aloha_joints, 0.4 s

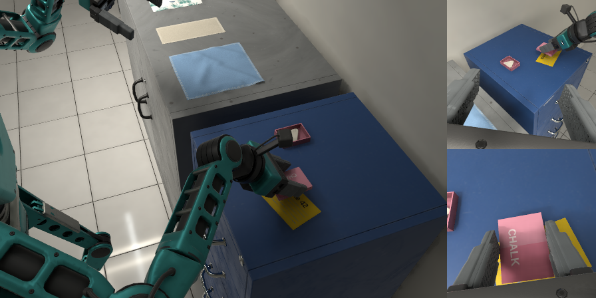R joints 66 42 -76 99 -148 62 61, 612 -176 57, 74 5 -67, 6 -100 0, 55. L joints 27 46 4 140 -106 76 -5, 413 168 266, 66 -65 -37, -74 -64 -21, 94. Torso joints 182. Camera 309 -620 727, 22 63 -75, 94 -33 0
[0.471, 0.795, 0.070, 2.436, -1.842, 1.322, -0.083, 1.00, 1.157, 0.731, -1.321, 1.722, -2.587, 1.089, 1.064, 0.58, 0.182]

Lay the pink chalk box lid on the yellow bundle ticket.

[0.478, 0.797, 0.068, 2.436, -1.842, 1.325, -0.079, 1.00, 1.116, 0.765, -1.359, 1.716, -2.623, 1.015, 1.092, 0.53, 0.181]
